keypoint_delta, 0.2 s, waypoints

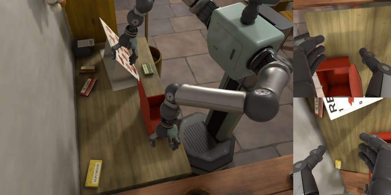R -116 807 875, -30 95 -9, 95 31 10, 70, tips 0 -45 145, 23 43 147, 0 43 147, -23 43 147. L 85 950 461, -4 99 -14, -100 -5 -7, 74, tips 0 47 145, 23 -44 147, 0 -45 147, -23 -44 147. Base. Camera 1961, 1 79 61, 100 -1 0

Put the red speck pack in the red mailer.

R500500500500500500500500500t500500500i500500500m500500500r500500500 L500500499496500501505500501t500500500i500500500m500500500r500500500 B535463532
